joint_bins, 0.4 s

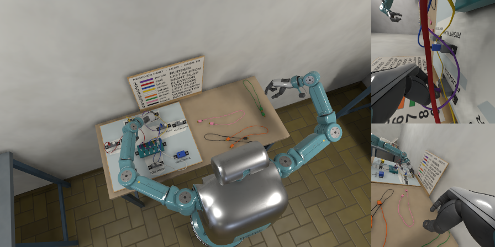R joints 93 81 -53 90 123 -82 -22, 470 -392 243, -3 31 -95, 75 63 18, 15, tips 15 25 125, 15 68 126, 7 43 74. L joints 86 52 -79 72 126 -38 -109, 690 277 57, 71 -7 -70, 0 99 -11, 0, tips 14 -40 123, 16 -58 125, 7 -45 63. Torso joints 230. Base. Camera -41 268 1356, 41 -13 -90, -34 -94 -2

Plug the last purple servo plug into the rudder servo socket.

128 128 128 128 128 128 128 40 128 128 128 128 128 128 128 128 128 144 134 100 152 94 162 183 2 128 128 128 128 128 128 128 128 128 128 128 128 128
